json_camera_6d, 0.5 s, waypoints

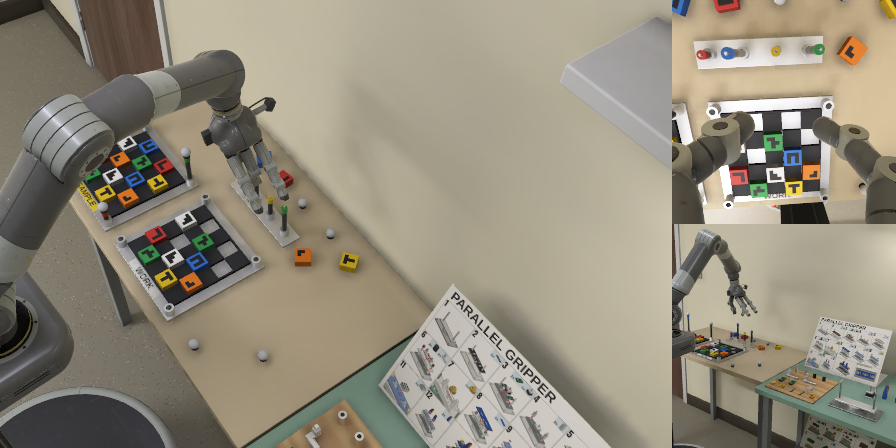R -198 -123 1649, 9 57 81, 52 67 -53, 49, tips 0 -37 176, 30 125 157, 0 35 178, -30 123 158. Base. Camera 1476, 5 -61 -79
{"arm": {"position": [-0.198, -0.123, 1.649], "rotation": [0.849, -0.472, 0.239, 0.522, 0.670, -0.528], "gripper": 0.049, "thumb": [0.000, -0.037, 0.176], "index": [0.030, 0.125, 0.157], "middle": [0.000, 0.035, 0.178], "ring": [-0.030, 0.123, 0.158]}, "base": [0.000, 0.000, 0.000]}

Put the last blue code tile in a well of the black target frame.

{"arm": {"position": [-0.176, -0.236, 1.763], "rotation": [0.864, -0.492, 0.105, 0.462, 0.693, -0.554], "gripper": 0.049, "thumb": [0.000, -0.037, 0.176], "index": [0.030, 0.125, 0.157], "middle": [0.000, 0.035, 0.178], "ring": [-0.030, 0.126, 0.156]}, "base": [0.000, 0.000, 0.000]}
